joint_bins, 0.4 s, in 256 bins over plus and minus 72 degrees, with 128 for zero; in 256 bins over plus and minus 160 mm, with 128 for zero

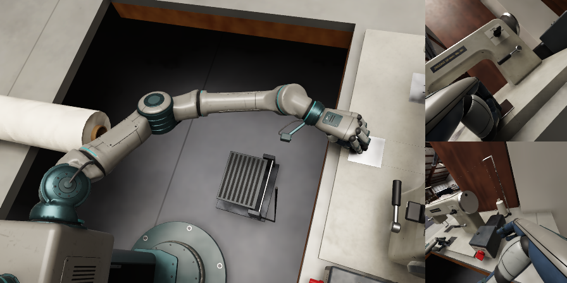R joints 149 68 37 122 97 28 -108, 535 -105 1107, 6 84 -54, 98 -16 -13, 93, tips 15 -10 122, 21 103 119, 4 105 123, -13 105 119, -28 101 98. L joints 50 56 132 60 133 36 92, 730 374 934, 58 -31 -75, -67 34 -66, 0, tips 22 -45 80, 18 -50 119, 6 -37 87, -9 -31 78, -20 -32 71. Torso joints 792. Camera 535 80 1794, -20 34 -92, 98 7 -19

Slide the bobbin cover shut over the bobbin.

128 127 128 128 128 128 129 255 128 128 128 128 128 128 128 128 128 128 128 128 128 128 128 130 126 128 123 128 132 125 0 128 128 128 128 128 128 128 128 128 128 128 128 128 128 128 128
